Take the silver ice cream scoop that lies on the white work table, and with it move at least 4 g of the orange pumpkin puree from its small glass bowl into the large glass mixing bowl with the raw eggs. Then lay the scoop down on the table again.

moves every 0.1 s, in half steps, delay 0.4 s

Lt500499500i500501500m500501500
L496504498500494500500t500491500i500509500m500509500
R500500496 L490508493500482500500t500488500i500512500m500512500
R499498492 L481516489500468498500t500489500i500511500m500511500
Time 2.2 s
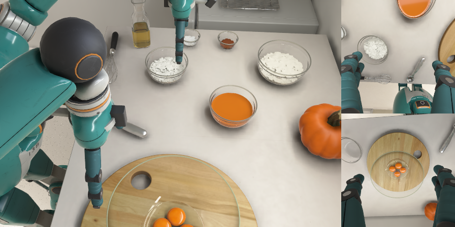C552 R475621321501600500505500600126t500425646i512574647m488574647e418595282 L507646427501600500495500400126t500575645i512426647m488426647e449603471

R497498490 L471522484500454496500t500492500i500511500m500511500
R495498488 L465528482500442496500t500494500i500511500m500511500
R493498484 L463530480502438498500t500494500i500511500m500511500
R493496478 L463532480502436498500t500494500i500511500m500511500e484482501
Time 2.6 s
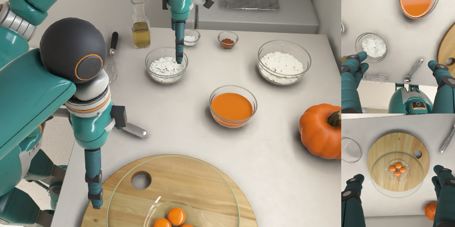C552 R474621320501600500505500600126t500425646i512574647m488574647e418595282 L505648425501600500508500400109t500564646i512438647m488438647e448602472

R494496476 L463530480502434498500t500493500i500511500m500511500e484482499
R492496473 L461530479502434498500t500492500i500511500m500511500e496496502
R492496469 L461532477502436498500t500492500i500511500m500511500
R492494467 L463532480502434498500t500491500i500512500m500512500e502502498
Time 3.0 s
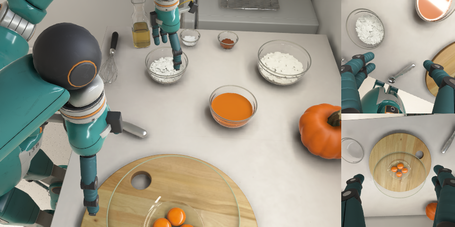C552 R473621316501600500505500600126t500425646i512574647m488574647e417596280 L497655421503600502551500414088t500556646i512451647m488451647e444599474

R492494467e483500491 L463532478502434498500t500491500i500505500m500505500e504502494
R492496467e479498491 L463532480502436498500t500491500i500505500m500505500e505500490
R493498478e485500491 L463530480502436498500t500489500i500504500m500504500e509502491
R497502490500500500500e494502496 L473522484502452500500t500497499i500504499m500504499e508506493
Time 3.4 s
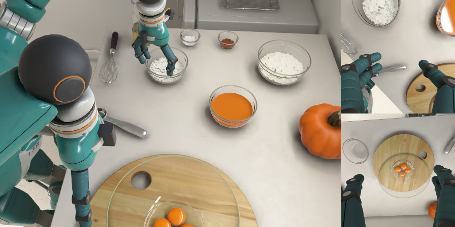C552 R471620310501600500505500600126t500425646i512574647m488574647e414598277 L489661416503600505586500449065t500546646i512464647m488464647e444598474

L488510493502478502500t500488497i500512497m500512497
Lt500497499i500502499m500502499
Lt500488498i500507499m500507499
L500500500t500501501i500495501m500495501
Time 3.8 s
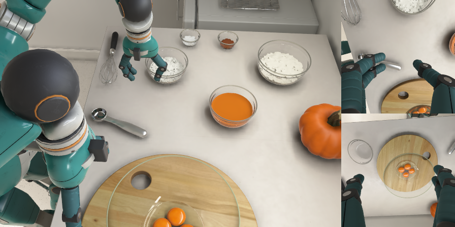C552 R470619305501600500505500600126t500425646i512574647m488574647e411597275 L481668412501600508600500492048t500535646i512471646m488471646e445599472

L498504498500494500500t500502501
L492508494502482498500i500495501m500495501
L483514489504468498500
L473520484504456500500
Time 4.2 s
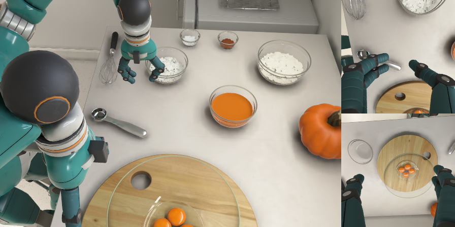C552 R470619305501600500505500600126t500425646i512574647m488574647e411597275 L481668412500600508600500493034t500527644i512476645m488476645e445599472

L469526482504448502500e511504485
L467530482506444502500e513506481
L467530480506440502500
L467528480506440502500
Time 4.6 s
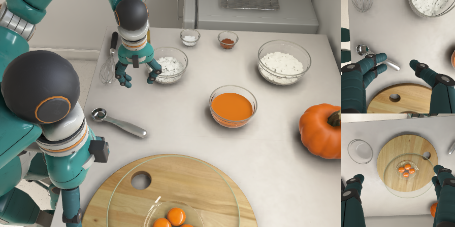C552 R470619305501600500505500600126t500425646i512574647m488574647e411597275 L476672409498599511598500520043t500531645i512471646m488471646e445598469

L467528480506440502500
L467528482506440504500e513510487
L469526484504446504500e512512493
L475522486502456504500
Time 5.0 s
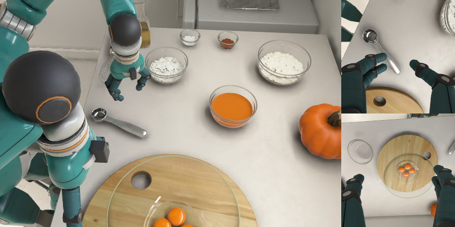C552 R470619305501600500505500600126t500425646i512574647m488574647e411597275 L470677406492599513583500556043t500531645i512471646m488471646e447598464

L481516489502466502500
L486512493502476502500
L492506495500486502500
hold
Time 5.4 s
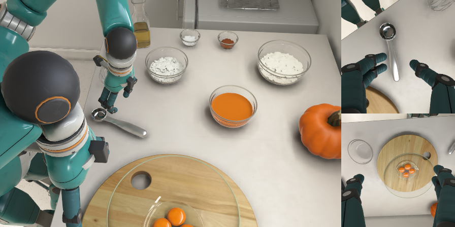C552 R470619305501600500505500600126t500425646i512574647m488574647e411597275 L463683402484598511554500584043t500531645i512471646m488471646e449599461

hold
L504500498
L514504493498500496500
L527510486497500492500
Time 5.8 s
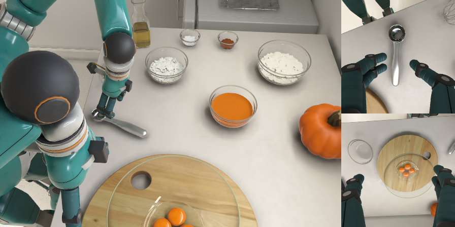C552 R470619305501600500505500600126t500425646i512574647m488574647e411597275 L461685401482598509544500590043t500531645i512471646m488471646e449599460

L541522479495498488500
L550534473493498486500
L544546477495498488500
L533556482495500490500
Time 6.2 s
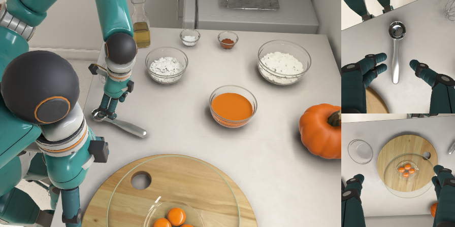C552 R470619305501600500505500600126t500425646i512574647m488574647e411597275 L465686399486599507543500590043t500531645i512471646m488471646e450599459

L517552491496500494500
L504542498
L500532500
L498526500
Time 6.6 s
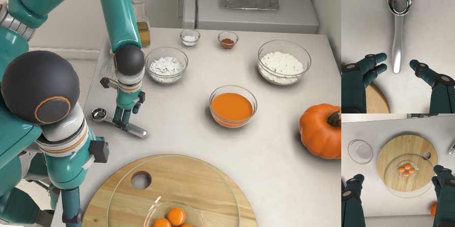C552 R470619305501600500505500600126t500425646i512574647m488574647e411597275 L474695394493600504542500591043t500531645i512471646m488471646e454604454

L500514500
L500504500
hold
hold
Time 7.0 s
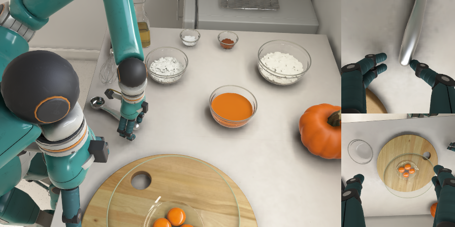C552 R470619305501600500505500600126t500425646i512574647m488574647e411597275 L474703394494600503542500591043t500531645i512471646m488471646e456607453

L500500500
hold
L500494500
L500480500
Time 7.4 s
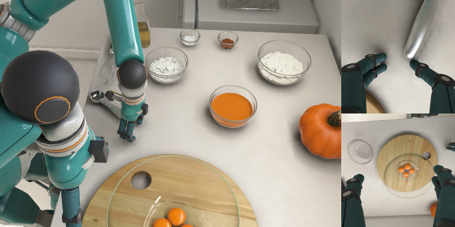C552 R470619305501600500505500600126t500425646i512574647m488574647e411597275 L474704394494600503542500591043t500531645i512471646m488471646e457607452

L496466506500504500500
L483462523500512500500
L470468538500522500500
L463488548500526500500
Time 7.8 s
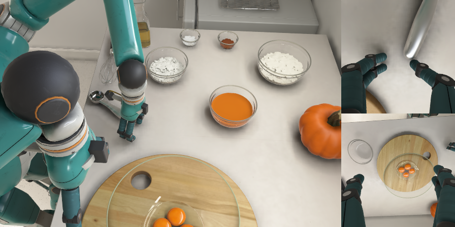C552 R470619305501600500505500600126t500425646i512574647m488574647e411597275 L474702394494600503542500591043t500531645i512471646m488471646e456606453

L465510546500524500500
L476526529500516500500
L489532513502508502500
L496532504502504502500
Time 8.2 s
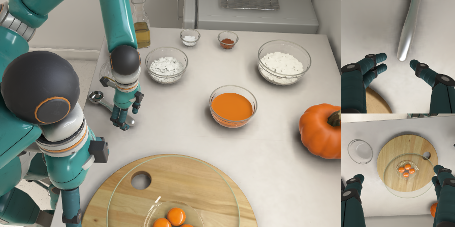C552 R470619305501600500505500600126t500425646i512574647m488574647e411597275 L469696401495600504555500584043t500531645i512471646m488471646e452602462

L498524502
L500512500
hold
hold
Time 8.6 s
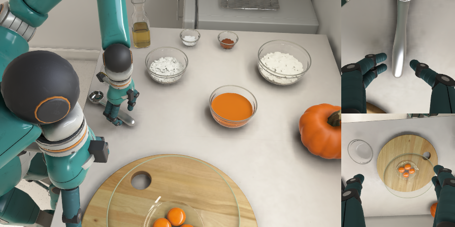C552 R470619305501600500505500600126t500425646i512574647m488574647e411597275 L465702405495600505562500579043t500531645i512471646m488471646e453604464

Lt500499500i500501500m500501500
Lt500495500i500505500m500505500
hold
Lt500495500i500505500m500505500
Lt500495500i500504500m500504500
Lt500496500i500504500m500504500
